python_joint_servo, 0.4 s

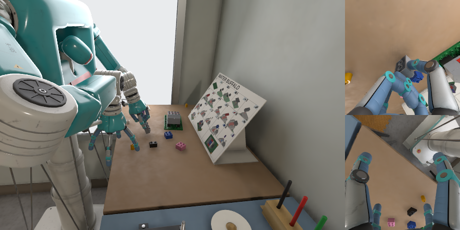R joints 49 54 -74 135 59 -87 -1, 272 -201 111, 0 1 -100, 0 100 1, 126, tips 0 -73 123, 72 0 123, 0 72 123, -72 0 123. L joints 30 16 -62 110 14 -103 -12, 347 63 56, 34 4 -94, -10 100 0, 26, tips 0 20 122, -17 0 78, 0 -20 124, 11 0 100. Torso joints 524. Base. Camera 410 -724 478, 7 90 -42, 100 -5 6
right.servo_j([0.848, 0.947, -1.286, 2.349, 1.031, -1.513, -0.020])
right.gripper.move(0.126)
right.move_thumb(0.000, -0.073, 0.123)
right.move_index(0.072, 0.000, 0.123)
right.move_middle(0.000, 0.072, 0.123)
right.move_ring(-0.072, 0.000, 0.123)
left.servo_j([0.522, 0.282, -1.079, 1.927, 0.242, -1.789, -0.203])
left.gripper.move(0.026)
left.move_thumb(0.000, 0.020, 0.122)
left.move_index(-0.017, 0.000, 0.078)
left.move_middle(0.000, -0.020, 0.124)
left.move_ring(0.011, 0.000, 0.100)
torso.move(0.524)
base.move(0.000, 0.000, 0.000)

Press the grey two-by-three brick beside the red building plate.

left.servo_j([0.491, 0.306, -1.277, 1.959, -0.114, -1.730, -0.077])
left.gripper.move(0.011)
left.move_thumb(0.000, 0.010, 0.117)
left.move_index(-0.017, 0.000, 0.079)
left.move_middle(0.000, -0.005, 0.117)
left.move_ring(0.015, 0.000, 0.095)
